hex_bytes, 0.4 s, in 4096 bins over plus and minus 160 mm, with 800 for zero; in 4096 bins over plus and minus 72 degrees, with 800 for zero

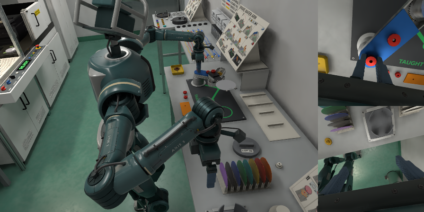R 90 574 450, 1 100 0, 8 0 -100, 110. L 191 730 1337, 0 100 -1, 2 -1 -100, 23. Base. Camera 837, -5 60 80, 100 9 0

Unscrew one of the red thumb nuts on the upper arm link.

8008008008008008000007F67FD8007FF8033A5E95800800800
